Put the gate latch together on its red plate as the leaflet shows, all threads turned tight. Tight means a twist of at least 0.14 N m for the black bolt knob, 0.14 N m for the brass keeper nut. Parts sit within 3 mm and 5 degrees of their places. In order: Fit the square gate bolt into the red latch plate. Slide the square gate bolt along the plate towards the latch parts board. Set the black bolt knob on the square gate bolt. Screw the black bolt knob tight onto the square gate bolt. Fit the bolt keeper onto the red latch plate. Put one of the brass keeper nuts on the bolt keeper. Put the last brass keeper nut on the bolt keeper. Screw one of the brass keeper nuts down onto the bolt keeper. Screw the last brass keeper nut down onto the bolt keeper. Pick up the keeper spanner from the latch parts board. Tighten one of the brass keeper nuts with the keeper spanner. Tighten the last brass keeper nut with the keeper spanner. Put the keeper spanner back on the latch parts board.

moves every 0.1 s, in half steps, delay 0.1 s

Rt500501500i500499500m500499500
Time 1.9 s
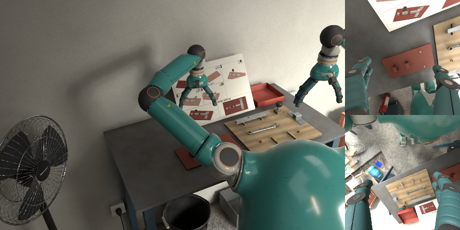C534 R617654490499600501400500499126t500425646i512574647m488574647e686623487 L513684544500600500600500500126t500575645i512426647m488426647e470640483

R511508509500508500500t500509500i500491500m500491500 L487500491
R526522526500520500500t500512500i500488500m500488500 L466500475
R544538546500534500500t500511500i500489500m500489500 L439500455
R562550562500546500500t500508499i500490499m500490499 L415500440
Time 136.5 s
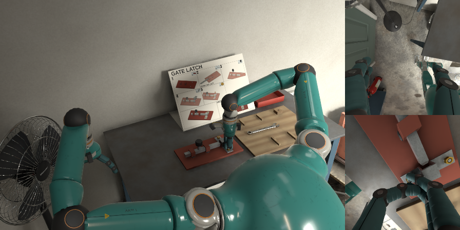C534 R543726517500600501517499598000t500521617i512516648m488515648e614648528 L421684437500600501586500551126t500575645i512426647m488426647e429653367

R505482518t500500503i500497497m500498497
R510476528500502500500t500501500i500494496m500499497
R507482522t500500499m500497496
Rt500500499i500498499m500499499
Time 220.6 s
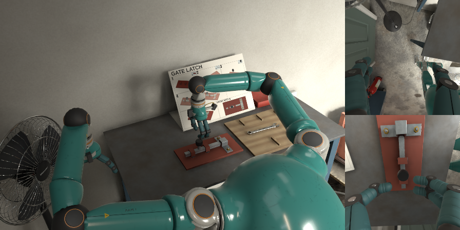C534 R511703520500600500540500408040t500471629i512528631m488528631e585656530 L421684437500600501586500551126t500575645i512426647m488426647e429653367

R500468500e497480493
Re499492497
R500498500
hold
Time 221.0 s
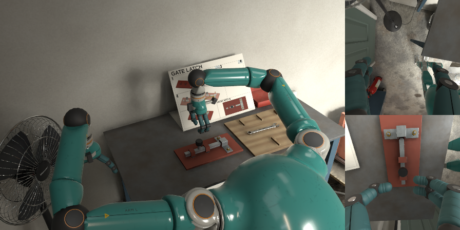C534 R511698520500600500540500408040t500471629i512528631m488528631e585653529 L421684437500600501586500551126t500575645i512426647m488426647e429653367

hold
hold
hold
hold
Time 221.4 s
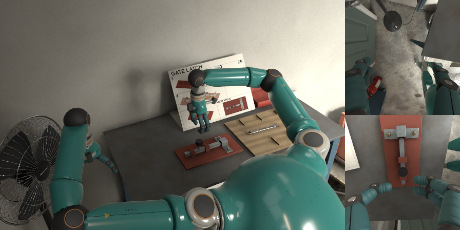C534 R511698520500600500540500408040t500471629i512528631m488528631e585653529 L421684437500600501586500551126t500575645i512426647m488426647e429653367

hold
hold
hold
hold
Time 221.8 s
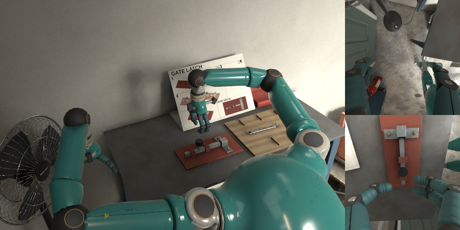C534 R511698520500600500540500408040t500471629i512528631m488528631e585653529 L421684437500600501586500551126t500575645i512426647m488426647e429653367

done
